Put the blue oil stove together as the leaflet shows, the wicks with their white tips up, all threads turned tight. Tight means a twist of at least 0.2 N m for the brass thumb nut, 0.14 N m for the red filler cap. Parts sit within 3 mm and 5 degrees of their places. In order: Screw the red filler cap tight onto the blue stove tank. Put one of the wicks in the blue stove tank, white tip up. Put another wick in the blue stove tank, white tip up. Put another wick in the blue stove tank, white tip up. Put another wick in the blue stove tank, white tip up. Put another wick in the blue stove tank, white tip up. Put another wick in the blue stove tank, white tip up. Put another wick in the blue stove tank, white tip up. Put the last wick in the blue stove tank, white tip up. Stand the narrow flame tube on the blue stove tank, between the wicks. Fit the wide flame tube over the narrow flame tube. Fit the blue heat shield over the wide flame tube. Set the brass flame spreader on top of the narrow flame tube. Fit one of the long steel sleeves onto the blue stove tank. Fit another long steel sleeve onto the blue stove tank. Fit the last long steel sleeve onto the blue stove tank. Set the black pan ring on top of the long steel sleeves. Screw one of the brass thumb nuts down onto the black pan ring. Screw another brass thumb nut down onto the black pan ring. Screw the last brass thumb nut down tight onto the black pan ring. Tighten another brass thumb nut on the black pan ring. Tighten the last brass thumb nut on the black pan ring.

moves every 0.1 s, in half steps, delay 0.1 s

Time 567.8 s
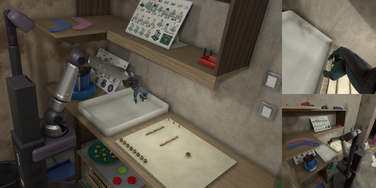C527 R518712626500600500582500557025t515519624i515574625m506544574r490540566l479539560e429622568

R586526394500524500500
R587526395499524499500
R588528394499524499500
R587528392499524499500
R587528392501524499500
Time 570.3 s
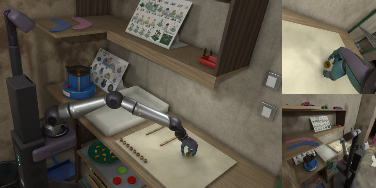C527 R591744538500600500600500494025t515519624i515574625m506544574r490540566l479539560e479669548

hold
hold
hold
R494496503
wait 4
Rt500505500i500495500
hold
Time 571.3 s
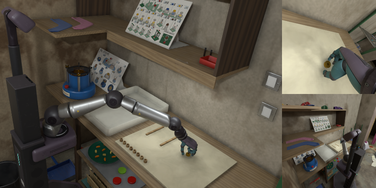C527 R591744539500600500600500494025t515519624i515574625m506544574r490540566l479539560e479668548

Rt500505500i500495500
Rt500504500i500495500
Rt500503500i500495500
Rt500504500i500495500
Rt500504500i500495500
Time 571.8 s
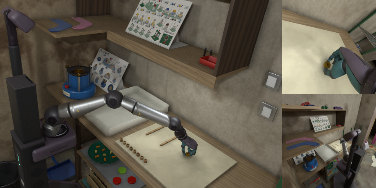C527 R591744539500600500600500494014t515526624i515566626m506544574r490540566l479539560e479668548

Rt500501500i500499500
Rt500503499i500495498l500500499
Rt501508498i501491497m500500497r500501498l500500498
Rt501511497i502488497r500500497l500500497
Rt501511497i502490497m500500497r500500497
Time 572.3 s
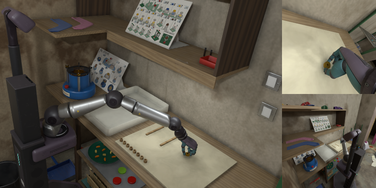C527 R591744539500600500600500494011t515527624i515564625m506544572r490540565l479539558e479668548

R497494503t501512497m500500497r500500497l501501497
R493482507t501511497i501489497m500500497r500500497
R482470519m500500497r500500497l501501498
R459466541500496500500m500500497r500500497l500500498
R436468566500494500500e456420547
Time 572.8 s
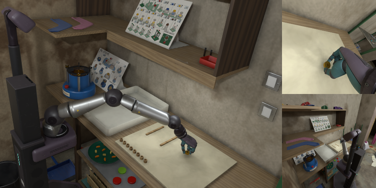C527 R590741540500600500600500494011t515528624i515564625m506544568r490540560l479541554e478666549

R418470588500492500500m500500497r500501497l500500498
R410470596500492500500
R406468601500490500500t500510498m500500497l500501498
R404468599500490500500
R403468601500488500500m500501498r500501499l500501499
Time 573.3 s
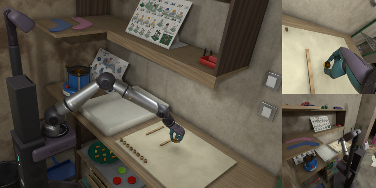C527 R572735559500600500600500500011t515528624i515564625m507544564r490541557l478541551e466648559

R404470599499488501500
R406470601499488501500
R406470601499488501500r499502499
R406470601501486501500
R406470601501486501500
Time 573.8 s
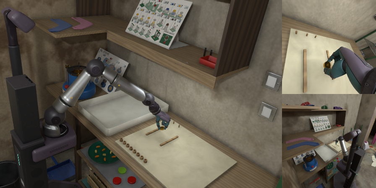C527 R552729581500600500600500509011t515528624i515563625m507545562r490543556l478542551e450634569

R406470601501486501500
R406470601500486500500
R407470599500486500500
R407470599500486500500
R407470599500486500500
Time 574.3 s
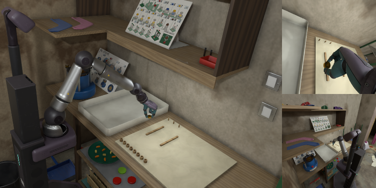C527 R532723603501600500598499520011t515528624i515563625m507545562r490543555l478542551e434626576

R406470601500486500500
R407470599499484501500
R407470599500484503500
R407468599501484501500
R406470598501486501500
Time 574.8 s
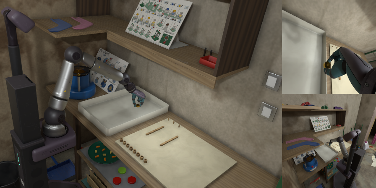C527 R513716625500600500595500530011t515528624i515563625m507545562r490543555l478542551e419622580

R406470598500486500500
R407470599500484500500
R407470599500484500500
R407470599500484500500
R407470599500486500500
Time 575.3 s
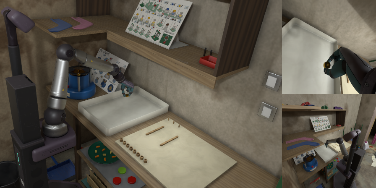C527 R492710647500600500591500541011t515528624i515563625m507545562r490543555l478542551e407621581

R407470599500486500500
R407470599500486500500
R406470598501484501500e468510525
R406470598501484501500
R406470598501486501500
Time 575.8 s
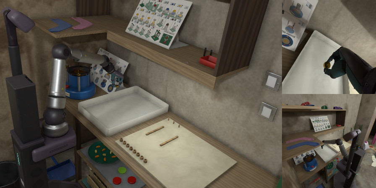C527 R472704668500600500586500551011t515528624i515563625m507545562r490543555l478542551e400622585

R407472599500486500500
R407470599500486500500
R408470598500486500500
R408470598501488501500
R406470598501488501500
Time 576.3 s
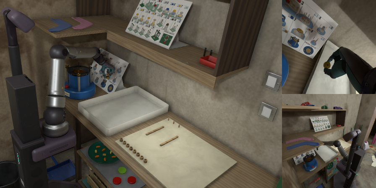C527 R452698690500600499581500559011t515528624i515563625m507545562r490543555l478542551e394626593

R406470598501488501500t500511497
R406470598500488500500
R408470598501490499500
R407470599503490500500
R408470595501490501500
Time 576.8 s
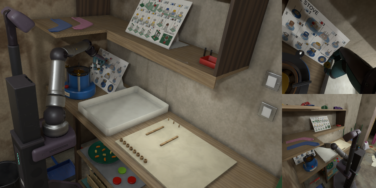C527 R433692712500600500575500566011t515528624i515564625m507545562r490543555l478542551e391634604

R414472589501490501500
R426480576
R451496550
R474510525500498500500
R490510507
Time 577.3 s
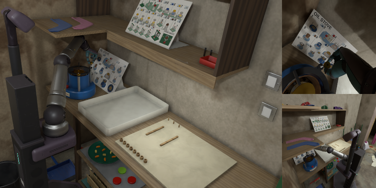C527 R417689729500600500572500569011t515528624i515564625m507545562r490543555l478542551e391651619

hold
hold
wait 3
R500498494
R501500493
hold
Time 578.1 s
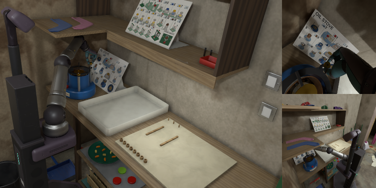C527 R416690730500600500572500570011t515528624i515564625m507545562r490543555l478542551e391653621

hold
hold
hold
R500498494
R500500494
R500504494
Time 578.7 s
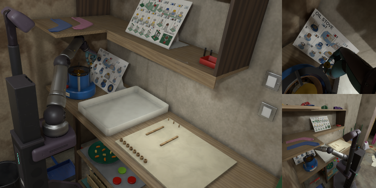C527 R416691729500600500572500570011t515528624i515564625m507545562r490543555l478542551e391652620

R498508496
R500508497
R500510497
R501510496
R500510497
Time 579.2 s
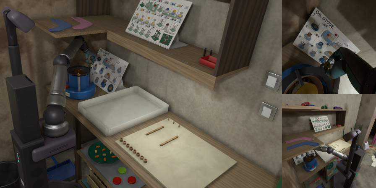C527 R416693729500600500572500570011t515528624i515564625m507545562r490543555l478542551e390651620

R500508497
R500510497
R498512496
R498510496
hold
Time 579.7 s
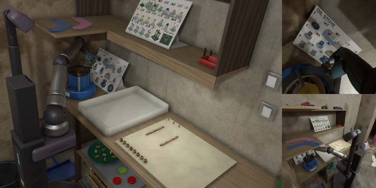C527 R416695729500600500572500570011t515528624i515564625m507545562r490543555l478542551e389651619

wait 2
R498502496t500506499i501495499
R494500492t500500501i500499500
R491498489t500498500i500502500
R488498486t500496500i500503500
R488496486t500493499i500507499m500499503r500499502l500499501
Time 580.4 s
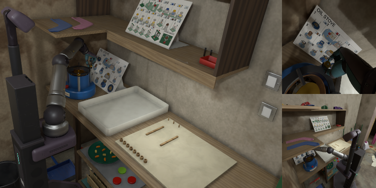C527 R416696729500600500572500570014t515527625i515568626m507545562r490543555l478542551e389650619

R491496486t500494500i500506499m500499506r501496504l501497503
R497498483r500499505l500499504
R502498483m500500506r500499503l500499503
R504498481m500500506r500501505l500501504
R501496482i500497500m500500505l501499504
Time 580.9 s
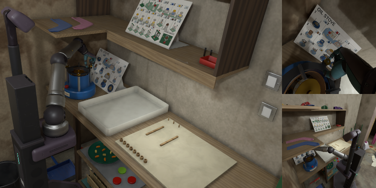C527 R415696726500600500572500570025t515520624i515577625m507544570r490541561l478540555e387647616

R499496483i500496500l501499504
R499498483i501495500r500500502
R498498482i501494500
R495498482i501494500m500500501r500499501
R494498483i501493499r500499501
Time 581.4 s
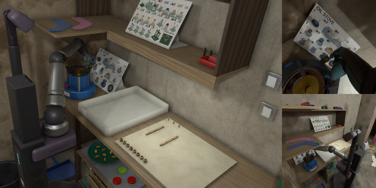C527 R415695723500600500572500570025t515520624i515577626m506544574r490541565l479539560e386644613

R490498485i501493499
R487498488
R484498491i500494500
R483498492
R484498493
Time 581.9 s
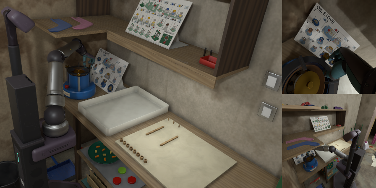C527 R413695721500600500572500569023t515520624i515572625m507544574r490540566l479539560e385642611

R483498498i501496499
R482498499
R482498502i501499500
R483498503i501501500
R486500506i501502501
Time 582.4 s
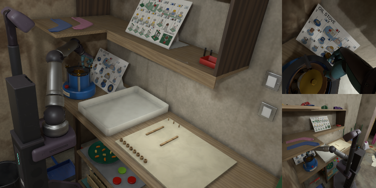C527 R410695720500600500572500569021t515520624i515568625m507544574r490540566l479539560e383641610

R488500507i501503501
R488500510i501504501
R489500512i500505501
R493500513i500506500
R498500511i500507500
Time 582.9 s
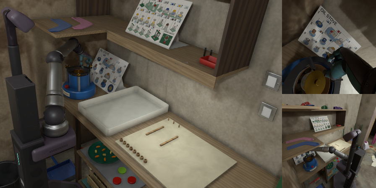C527 R407695723500600500572500570021t515521624i516569625m507544574r490540566l479539560e383643612

R499500513i500507500
R502500513i499507501
R506500511i499507501
R509500511
R512500511i499506501
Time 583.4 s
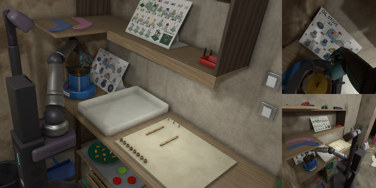C527 R406695726500600500572500570023t515521624i516572625m507544575r490540566l479539560e383647615

R513500509
R516498507
R517498505
R517498502
R517498499i498503499
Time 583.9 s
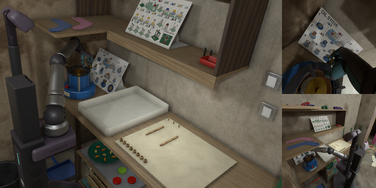C527 R409696728500600500571500570024t515521624i516575626m507544575r490540566l479539560e385649618

R520498497
R518498495i498502499
R520498491
R515498490i499498500
R515498487
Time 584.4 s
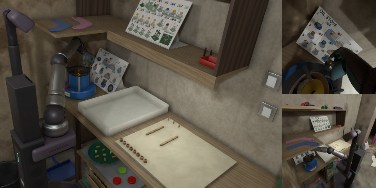C527 R412696728500600500571500570026t515520624i514578625m507544575r490540566l479539560e387649618

R514498485i500496500
R512498484i500495500
R509498484i500494500
R505498483i500494500
R504498481i500493500
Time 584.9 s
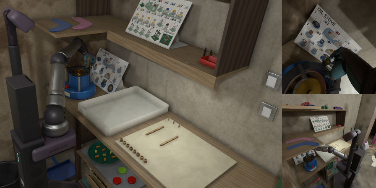C527 R415696726500600500572500570025t515520624i514577626m507544574r490540566l479539560e387647616

R501498482i501493500
R501498482i501492499
R497498483
R494498483i501493499
R491498483
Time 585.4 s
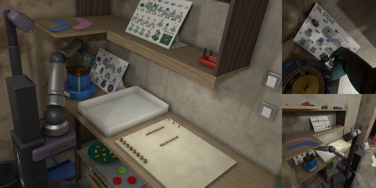C527 R415696723500600500572500570024t515520624i514574626m507544574r490540566l479539560e386644613

R488498486i501494499
R487498488
R484498491i501495499
R483498492
R483498495i501497500
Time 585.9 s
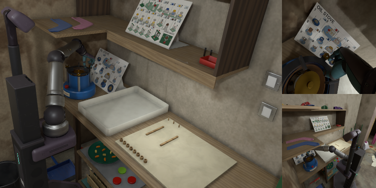C527 R413696721500600500572500569022t515520624i515571625m507544574r490540566l479539560e385642611

R483498498
R482498499i501499500
R482498502i501500500
R483498503i501502500
R486498506
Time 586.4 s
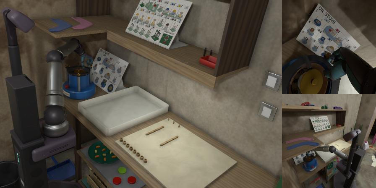C527 R410696720500600500572500569021t515520624i515568625m507544574r490540566l479539560e383641611

R489500509i500504501
R490500510i500505501
R492500512i500506501
R495500511i500506501
R498500514i500507501
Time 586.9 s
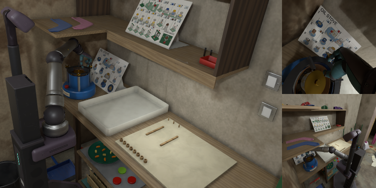C527 R407696723500600500572500570021t515521624i516570625m507544574r490540566l479539560e383643612

R500500514
R503500514i499507501
R506500511i499507500
R509500511i499507500
R510500510i499507500
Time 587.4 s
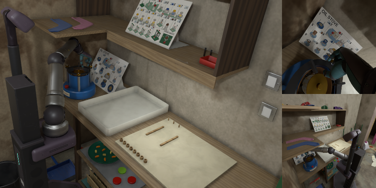C527 R407696726500600500572500570022t515521624i516572625m507544575r490540566l479539560e384647615

R514500508i499507500
R517498505
R519498504
R517498502i499504501
R517498499i498503501
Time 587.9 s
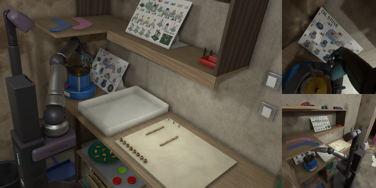C527 R409696728500600500571500570024t515521624i516576625m507544575r490540566l479539560e385649618

R518498495i498501500
R518498495i499499500
R518498492i499498500
R517498488i499497500
R514498485
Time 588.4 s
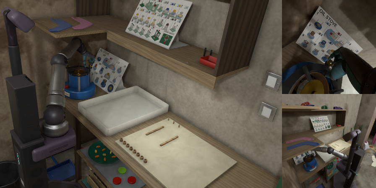C527 R412696728500600500571500570025t515520624i515577626m507544575r490540566l479539560e387650618

R512498484i500496499
R509498484i500495499
R509498484i500494499
R506498481i500494499
R504498481i500493499
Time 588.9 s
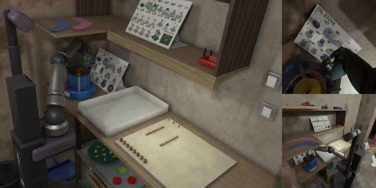C527 R415696726500600500572500570025t515520624i514577625m507544575r490540566l479539560e387647616

R501498482i501493499
R498498482
R495498482i501493500
R492498482i501493500
R491498483
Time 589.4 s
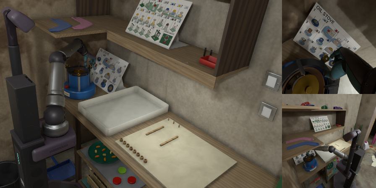C527 R415696723500600500572500570024t515520624i514574625m507544574r490540566l479539560e386643613

R488498486
R485498489
R483498492
R484498493
R484498496i501500500
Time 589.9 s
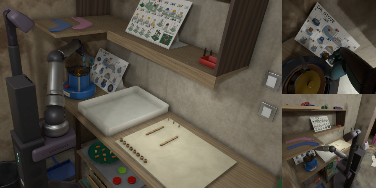C527 R413696720500600500572500569021t515520624i515569625m507544574r490540566l479539560e385641611

R484498499
R483498501i501501500
R483498503i501502500
R483498506i501503500
R486500509i501504500
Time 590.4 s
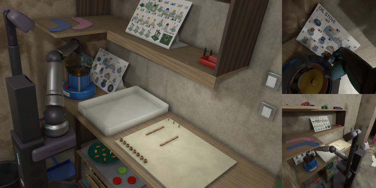C527 R410696720500600500572500569021t515520624i515569625m507544574r490540566l479539560e383641611

R489500509i500505501
R490500510i500506501
R493500510i500507501
R496500513i500507501
R499500513i500507501
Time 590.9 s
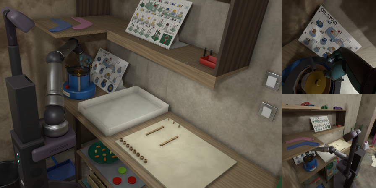C527 R407696723500600500572500570022t515521624i516570625m507544575r490540566l479539560e383644612

R502500513i499507501
R505500513i499507501
R509500511i499507500
R512500511i499507500
R513500509i499507500
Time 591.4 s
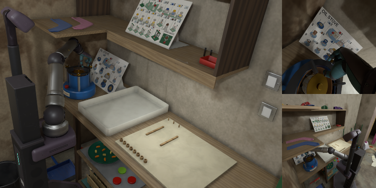C527 R407696726500600500572500570023t515521624i516572625m507544575r490540566l479539560e384647615

R514500508
R517498505
R516498504
R518498501i498503500
R518498498
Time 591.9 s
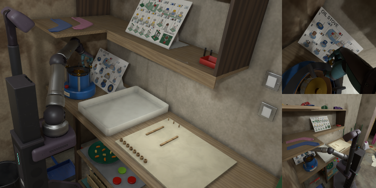C527 R409696728500600500571500570025t515521624i516576625m507544575r490540566l479539560e386649618

R521498495i498501500
R520498494
R518498489i499499500
R515498487i499498500
R514498485i500496500
